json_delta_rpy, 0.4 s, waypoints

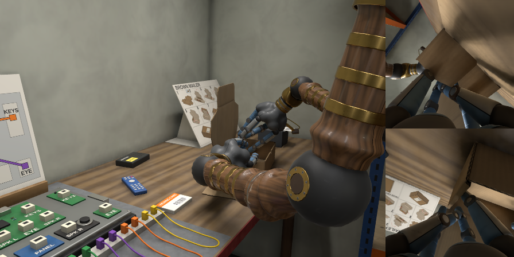R 767 -237 81, 64 21 -73, -8 97 21, 0, tips 0 27 161, 43 -3 192, -1 36 190, -30 3 190. L 640 -69 70, 40 -91 -15, -5 14 -99, 0, tips 0 -28 161, 35 -5 190, -1 -36 190, -33 -4 190. Base. Camera -68 725 401, 76 -62 -22, -63 -78 1

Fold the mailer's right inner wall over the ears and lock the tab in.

{"right": {"position": {"x": 7.1, "y": -7.6, "z": -9.3}, "rotation": {"roll": 5.5, "pitch": 7.3, "yaw": -5.2}, "thumb": {"thumb_x": 0.0, "thumb_y": 2.5, "thumb_z": -1.3}, "index": {"index_x": -9.2, "index_y": -8.1, "index_z": -2.1}, "middle": {"middle_x": 0.0, "middle_y": -3.9, "middle_z": -1.0}, "ring": {"ring_x": -1.6, "ring_y": 0.3, "ring_z": -0.1}}, "left": {"position": {"x": -4.0, "y": -0.1, "z": -16.3}, "rotation": {"roll": -3.0, "pitch": -0.9, "yaw": 0.1}, "thumb": {"thumb_x": 0.0, "thumb_y": -2.5, "thumb_z": -1.7}, "index": {"index_x": 1.7, "index_y": 13.9, "index_z": -0.3}, "middle": {"middle_x": 0.0, "middle_y": 2.1, "middle_z": -0.3}, "ring": {"ring_x": -5.6, "ring_y": 28.1, "ring_z": -2.3}}, "base": {"forward": -0.1, "left": 0.1, "turn_left": 0.0}}
